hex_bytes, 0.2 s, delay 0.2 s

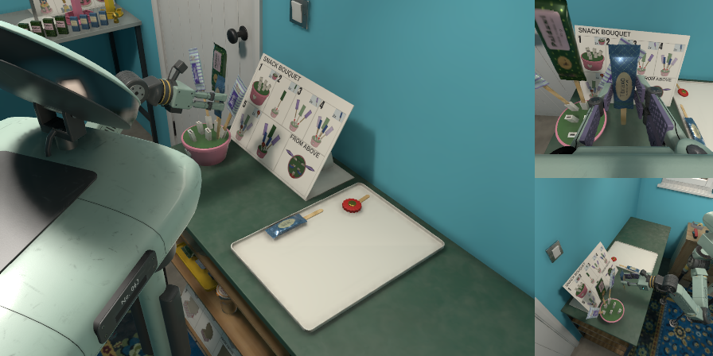R -140 654 1201, 75 40 53, 60 -7 -80, 35. Base. Camera 923, 0 61 79, 100 0 0

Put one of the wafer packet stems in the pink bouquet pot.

7EC5577E97E59247A7FFF800800800
